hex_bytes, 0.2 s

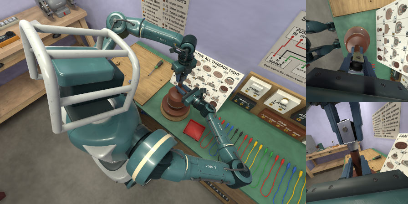R 131 666 508, -62 0 78, 78 1 62, 22. L 132 600 507, -1 100 0, 90 1 43, 33. Base. Camera 928, -3 85 52, 100 3 0

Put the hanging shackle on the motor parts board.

800800800800800800E918057FB7F77EF7F7327CA3800800800
